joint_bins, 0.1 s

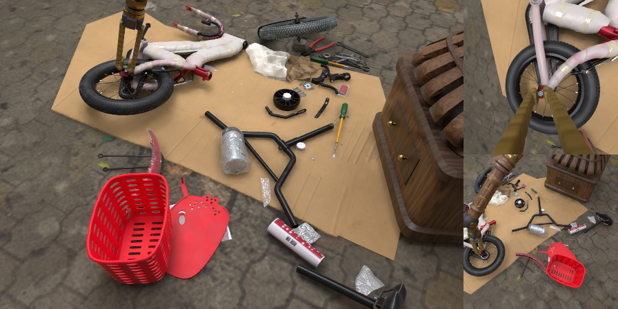R joints 17 101 23 9 39 63, 1222 -341 178, 31 1 -95, -95 -6 -31, 15. Camera 759 865 1033, 3 -67 -74, -100 -6 1

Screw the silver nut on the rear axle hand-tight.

128 129 127 130 129 161 21
